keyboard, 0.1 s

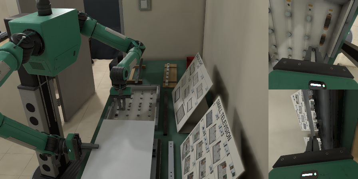R -204 742 926, 99 1 -10, -1 100 1, 2. L -110 780 1308, 0 100 0, -99 0 11, 13. Base. Camera 814, -3 46 89, 100 5 0

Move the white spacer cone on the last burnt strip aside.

R> x2 L> f5 x13
